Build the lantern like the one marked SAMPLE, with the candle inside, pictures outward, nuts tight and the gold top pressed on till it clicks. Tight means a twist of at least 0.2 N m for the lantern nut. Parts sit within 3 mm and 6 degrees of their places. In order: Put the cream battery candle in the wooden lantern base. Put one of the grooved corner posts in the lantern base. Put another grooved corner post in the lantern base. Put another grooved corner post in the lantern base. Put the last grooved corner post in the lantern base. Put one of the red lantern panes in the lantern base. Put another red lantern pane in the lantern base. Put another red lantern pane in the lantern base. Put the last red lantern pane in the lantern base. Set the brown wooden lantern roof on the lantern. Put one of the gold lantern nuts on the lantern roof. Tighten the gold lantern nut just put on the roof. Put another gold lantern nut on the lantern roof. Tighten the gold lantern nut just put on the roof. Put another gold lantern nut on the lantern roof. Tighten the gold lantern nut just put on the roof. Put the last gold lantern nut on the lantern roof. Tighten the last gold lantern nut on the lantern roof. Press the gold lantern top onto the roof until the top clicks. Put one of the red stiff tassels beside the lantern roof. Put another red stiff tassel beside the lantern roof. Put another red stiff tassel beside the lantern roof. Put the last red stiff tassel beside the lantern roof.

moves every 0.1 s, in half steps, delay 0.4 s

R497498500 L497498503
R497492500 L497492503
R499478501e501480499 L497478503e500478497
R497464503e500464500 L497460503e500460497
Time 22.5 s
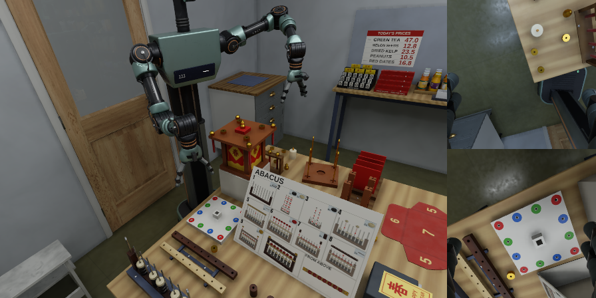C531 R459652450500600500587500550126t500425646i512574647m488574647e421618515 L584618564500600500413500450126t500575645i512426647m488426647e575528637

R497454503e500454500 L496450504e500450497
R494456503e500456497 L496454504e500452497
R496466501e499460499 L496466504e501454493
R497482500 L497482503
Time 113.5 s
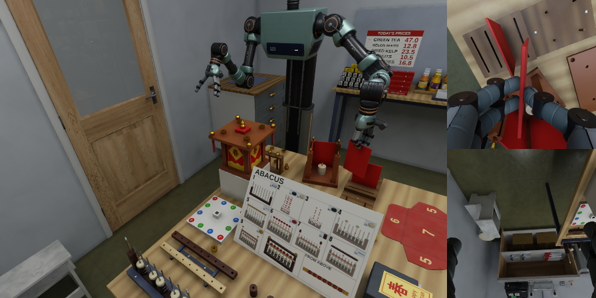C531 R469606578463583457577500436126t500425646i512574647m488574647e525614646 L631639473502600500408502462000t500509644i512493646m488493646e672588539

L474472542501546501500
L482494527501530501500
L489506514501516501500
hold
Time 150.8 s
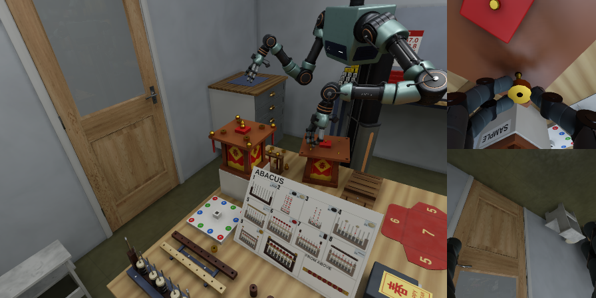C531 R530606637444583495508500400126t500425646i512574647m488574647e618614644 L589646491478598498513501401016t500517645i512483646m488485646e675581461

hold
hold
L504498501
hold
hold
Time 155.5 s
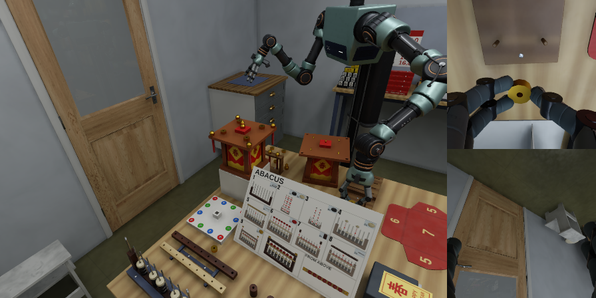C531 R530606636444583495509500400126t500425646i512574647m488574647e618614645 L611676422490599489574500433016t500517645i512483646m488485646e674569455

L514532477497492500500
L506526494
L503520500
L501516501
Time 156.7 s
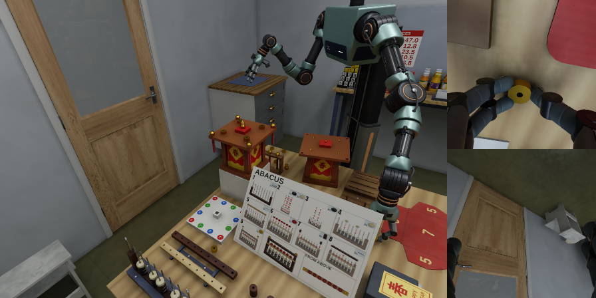C531 R530606637444583496508500400126t500425646i512574647m488574647e618614645 L623695400489598485587502450016t500517645i512483646m488485646e659591466

Lt500503500i500496500m500496500
hold
Lm500496500
Lt500502500i500499500
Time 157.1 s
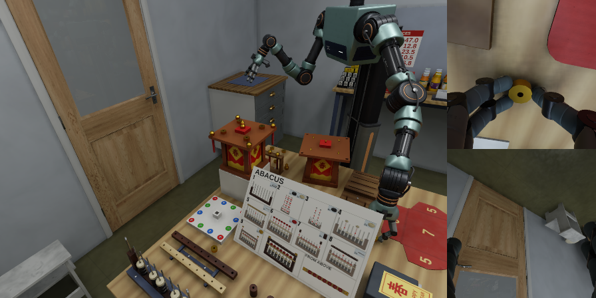C531 R530606637444583496508500400126t500425646i512574647m488574647e618614645 L623695401489598485587502450020t500519645i512482646m488483647e660591466

Li500499500
L500496503
hold
hold
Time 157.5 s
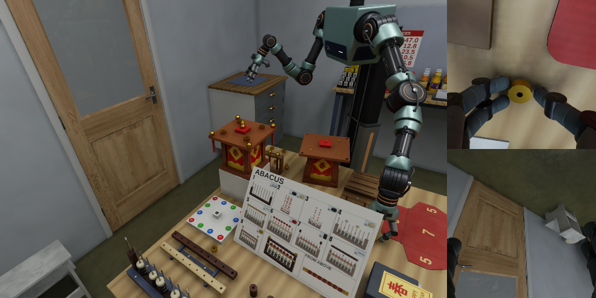C531 R530606636444583495508500400126t500425646i512574647m488574647e618614645 L623695401489598485587502450026t500522645i512479647m488479647e660591466

hold
R503488503 L503478500
R503478503 L500454500
R503474503 L486426497499502501500
R503476503 L469406494500504503500
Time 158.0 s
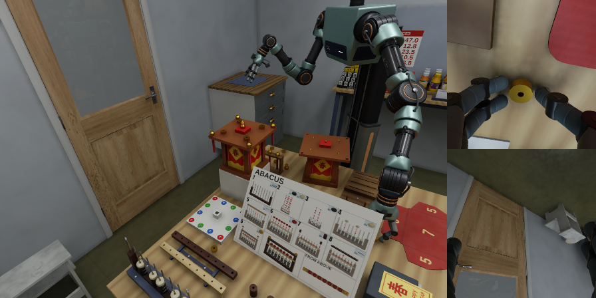C531 R530606636444583495508500400126t500425646i512574647m488574647e618614645 L623695401489598485587502450028t500523645i512478647m488478647e660591466

R503484503 L456392493501506501500
L449390491500506500500
L443386489500508500500
L443390489501508501500
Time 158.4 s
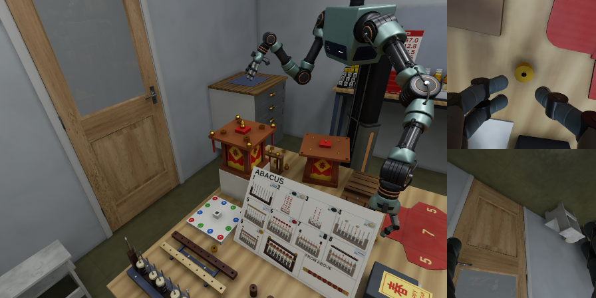C531 R530602636444582495509500400126t500425646i512574647m488574647e616613644 L620685400489598484586502449028t500523645i512478647m488478647e667584462

L439392484501508501500
L441398483501506499500
L446406483501506499500
L458422489500506500500
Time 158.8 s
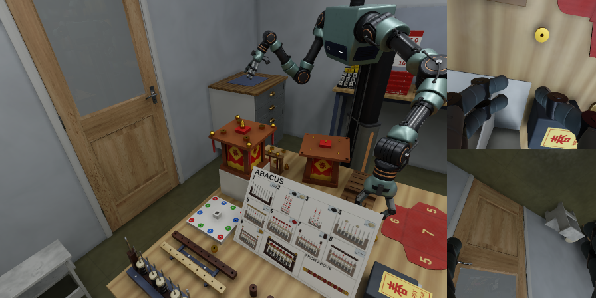C531 R530601636444583496508500400126t500425646i512574647m488574647e615613644 L607659397488598485583502444028t500523645i512478647m488478647e667562451

L470442493
L482460496500502500500
L493478499
hold
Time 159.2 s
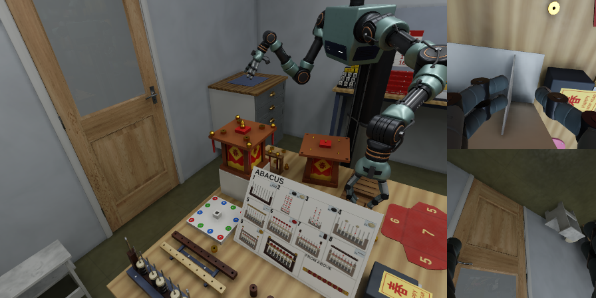C531 R530601636444583496508500400126t500425646i512574647m488574647e615613644 L596640393488598487580502441028t500523645i512478647m488478647e661557450

hold
hold
hold
hold
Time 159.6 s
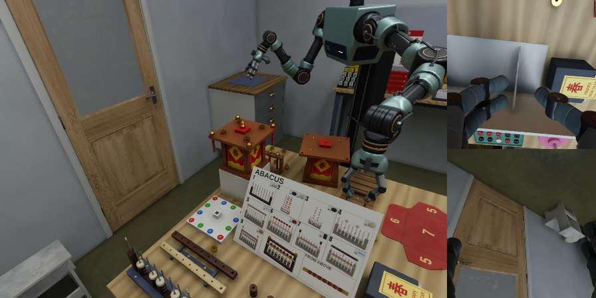C531 R530601636444583495508500400126t500425646i512574647m488574647e615613644 L593635392488598487580502440028t500523645i512478647m488478647e659559450

B503495503
B507487509
B513476517
B518467523
B523459529
B527452534
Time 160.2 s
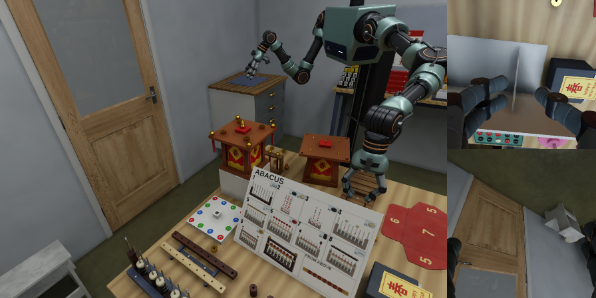C531 R530600636444582495509501400126t500425646i512574647m488574647e614613645 L594636392488598487580502440028t500523645i512478647m488478647e659559450

B530447538
B533443541
B535441542
B535440543
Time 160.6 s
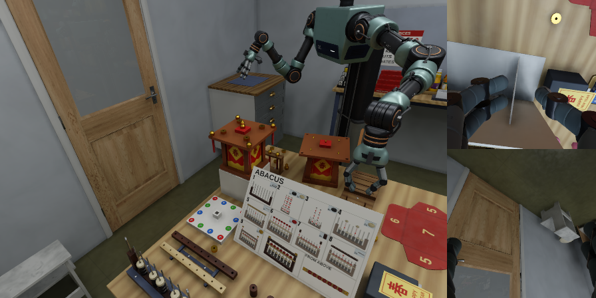C531 R517600640444582491516501401126t500425646i512574647m488574647e602613654 L598635401489598486584502446028t500523645i512478647m488478647e660558462

B535440543
B533443541
B531448538
B527453534
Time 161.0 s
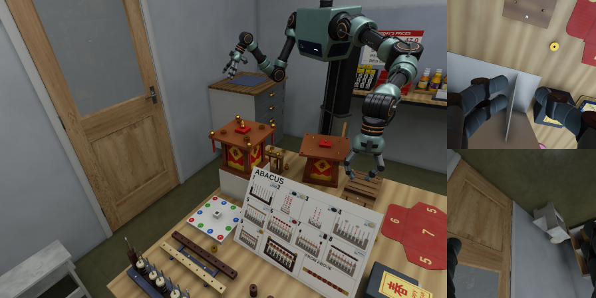C531 R495600644446582485528500404126t500425646i512574647m488574647e580613667 L605635416490598485590502457028t500523645i512478647m488478647e659559483

B523459530
B518467524
B513477517
B508485510
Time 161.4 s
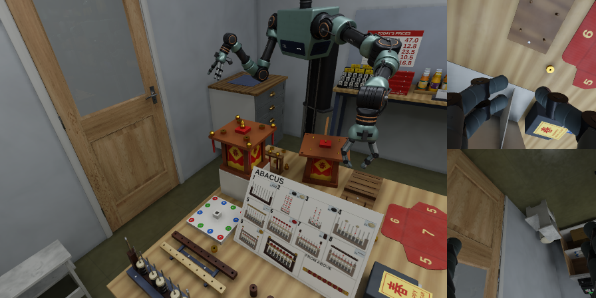C531 R473601646448583478539500408126t500425646i512574647m488574647e555613677 L609635432493598483595502468028t500523645i512478647m488478647e655559505

B503494504
B501497505
B502495511
B505490519
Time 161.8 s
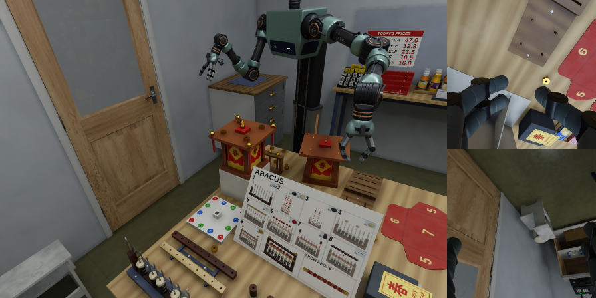C531 R462601645450583475545500411126t500425646i512574647m488574647e539613682 L611635441494598483597502474028t500523645i512478647m488478647e652558518

B508486526
B510481533
B511477539
B513474545
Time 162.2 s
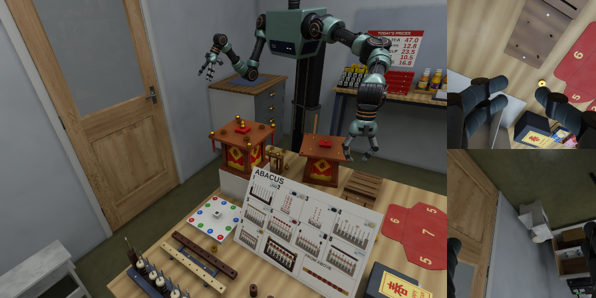C531 R462600642450582474547501412126t500425646i512574647m488574647e536613683 L615636441494598483597502476028t500523645i512478647m488478647e652558520

B515472552
B516470556
B518467562
B520464566
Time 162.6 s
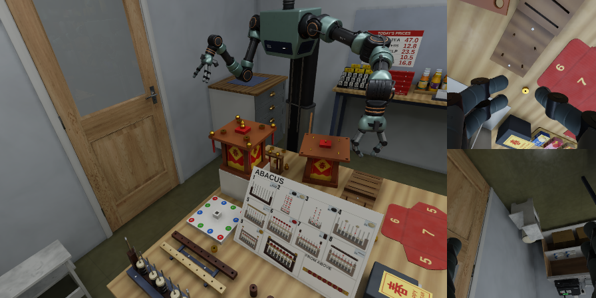C531 R454601631454583468557500418126t500425646i512574647m488574647e523613680 L630635450496598482599502488028t500523645i512478647m488478647e659558533

B521462571
B522459575
B524457579
B525455584
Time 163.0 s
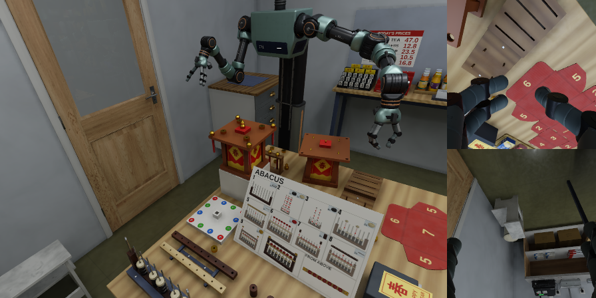C531 R449600614459582461569500428126t500425646i512574647m488574647e511613675 L651635463498598482600502503028t500523645i512478647m488478647e665559547

B526455586
R499500501 B526454587
B526454585
B527453589
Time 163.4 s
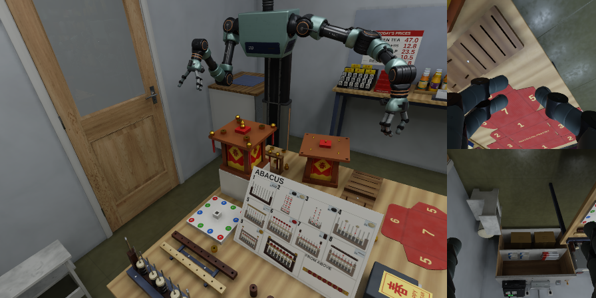C531 R444600590468582453583500445126t500425646i512574647m488574647e492613663 L674635487503598482597502525028t500523645i512478647m488478647e670559572

B527453588
B527453587
B526454586
B525456582
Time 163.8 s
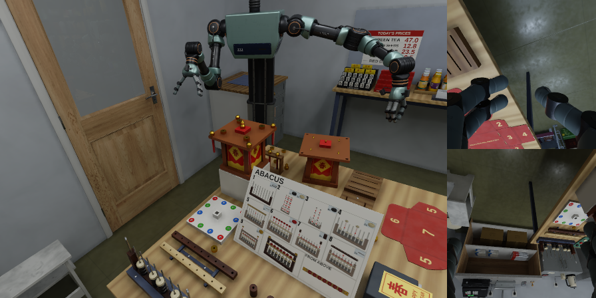C531 R446601559483583446595500470126t500425646i512574647m488574647e471613640 L696635524507598484586502551028t500523645i512478647m488478647e668559608

B525457582
B524458579
B522460575
B520463569
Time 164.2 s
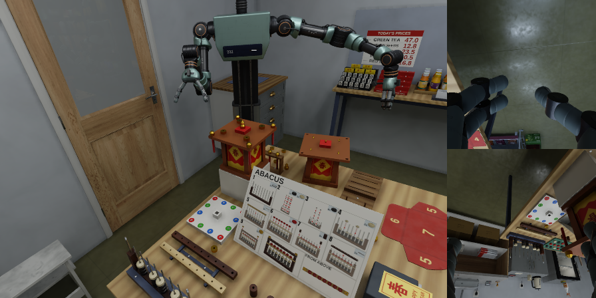C531 R454601535495583444600500492126t500425646i512574647m488574647e461613623 L705635557511598486572502569028t500523645i512478647m488478647e661559628

B519465565
B518467560
B516470555
B513475547
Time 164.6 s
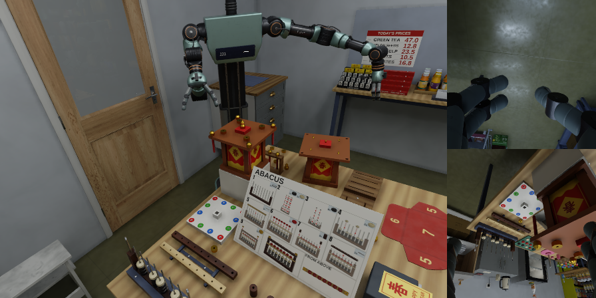C531 R469601511509583444599500517126t500425646i512574647m488574647e454613595 L707635595514598489553502585028t500523645i512478647m488478647e644559656

B512477542
B510481535
B508484530
B506488523
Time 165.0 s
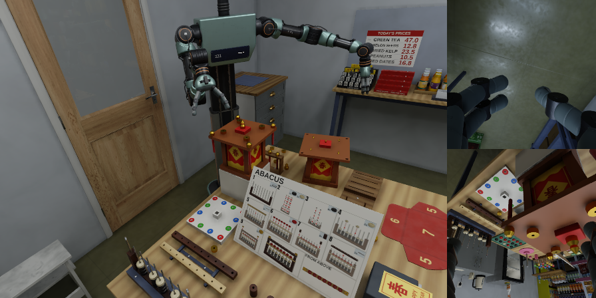C531 R480601499517583446595500531126t500425646i512574647m488574647e454613582 L704635617516598491540502592028t500523645i512478647m488478647e634559667

B504491515
B502495507
hold
hold
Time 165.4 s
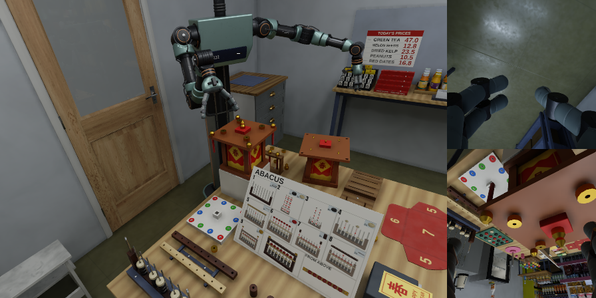C531 R489601492523583448591500541126t500425646i512574647m488574647e454613571 L700635632516598493531502595028t500523645i512478647m488478647e624559675

hold
hold
hold
hold
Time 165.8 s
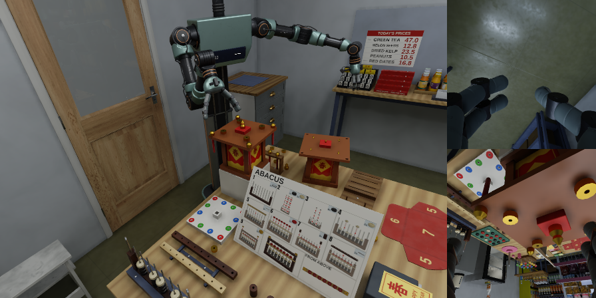C531 R491601491524583449591500542126t500425646i512574647m488574647e454613568 L699635634517598493529502596028t500523645i512478647m488478647e621559677

B501498500
B503494500
B506488499
B510481498
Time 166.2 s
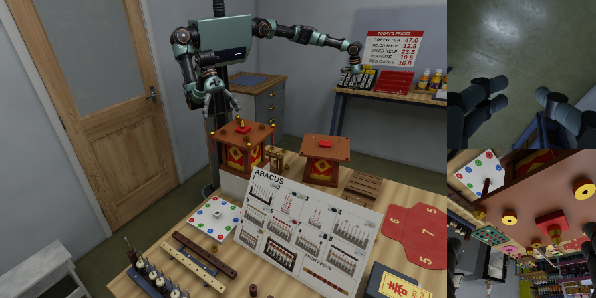C531 R491601491524583449591500542126t500425646i512574647m488574647e454613568 L699635634517598493529502596028t500523645i512478647m488478647e621559677

B514475498
B517469498
B520463497
B522458496
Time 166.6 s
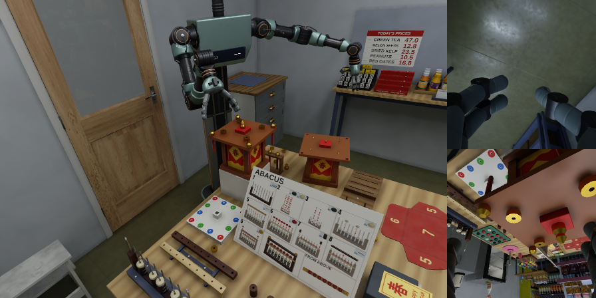C531 R489600489523582448591501542126t500425646i512574647m488574647e452613566 L697636632516598493529502596028t500523645i512478647m488478647e620559675

B524454496
B527449496
B529445495
B531442495
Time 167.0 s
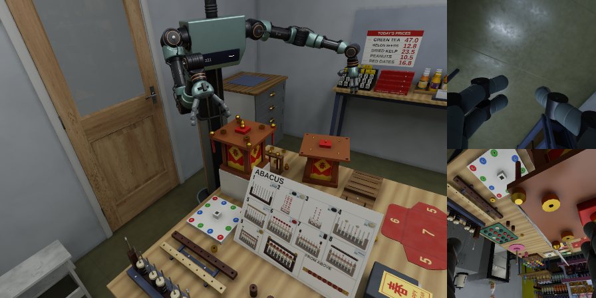C531 R478601476523583448591500541126t500425646i512574647m488574647e443613554 L687635617516598493530502595028t500523645i512478647m488478647e612558662

B532440495
B534437495
B534435494
B535434494
